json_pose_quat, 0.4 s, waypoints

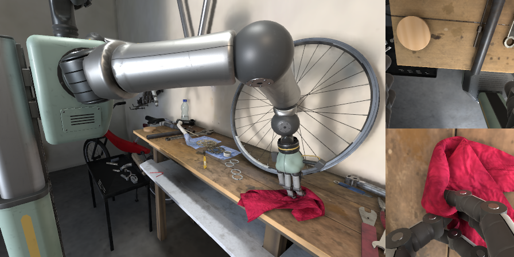R 580 -481 37, 21 -16 -96, -97 -13 -19, 0, tips 0 -5 142, 23 -4 143, 0 13 149, -23 -16 138. L 522 449 214, 0 0 -100, 0 -100 0, 126, tips 0 76 145, 23 -74 147, 0 -74 147, -23 -74 147. Camera -23 -734 404, 57 77 -27, 80 -59 1
{"right": {"position": [0.580, -0.481, 0.037], "rotation": [0.010, -0.740, 0.659, -0.135], "gripper": 0.000, "thumb": [0.000, -0.005, 0.142], "index": [0.023, -0.004, 0.143], "middle": [0.000, 0.013, 0.149], "ring": [-0.023, -0.016, 0.138]}, "left": {"position": [0.522, 0.449, 0.214], "rotation": [0.001, -1.000, 0.001, 0.000], "gripper": 0.126, "thumb": [0.000, 0.076, 0.145], "index": [0.023, -0.074, 0.147], "middle": [0.000, -0.074, 0.147], "ring": [-0.023, -0.074, 0.147]}}

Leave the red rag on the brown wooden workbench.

{"right": {"position": [0.547, -0.531, 0.103], "rotation": [-0.006, -0.769, 0.623, -0.142], "thumb": [0.000, 0.020, 0.126], "index": [0.023, -0.012, 0.138], "middle": [0.000, -0.015, 0.137]}, "left": {"position": [0.521, 0.449, 0.214], "rotation": [0.002, -1.000, 0.001, -0.001]}}
